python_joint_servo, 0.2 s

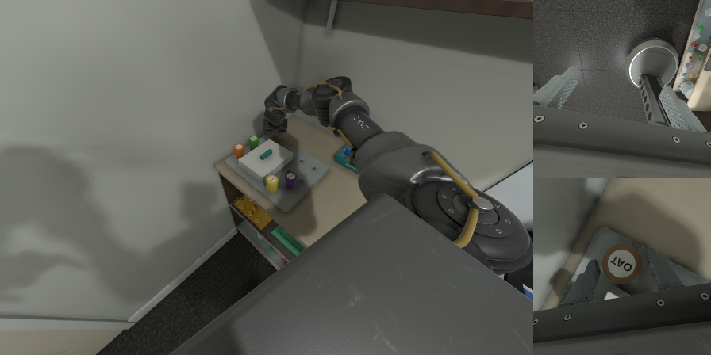R joints 87 35 -116 50 -49 -13 -33, 734 -521 72, 43 -35 -83, -62 -78 0, 64. L joints 164 -14 128 139 28 38 148, 305 391 368, 0 0 -100, 0 -100 0, 110. Torso joints 792. Base. Head -34 50. Camera 114 -44 633, 53 -36 -77, -56 -83 0
right.servo_j([1.517, 0.609, -2.018, 0.866, -0.851, -0.235, -0.571])
right.gripper.move(0.064)
left.servo_j([2.854, -0.242, 2.230, 2.422, 0.483, 0.669, 2.577])
left.gripper.move(0.110)
torso.move(0.792)
base.move(0.000, 0.000, 0.000)
head.move(-0.598, 0.872)

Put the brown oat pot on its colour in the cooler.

right.servo_j([1.513, 0.610, -2.019, 0.864, -0.846, -0.235, -0.572])
left.servo_j([2.855, -0.243, 2.230, 2.423, 0.483, 0.669, 2.577])
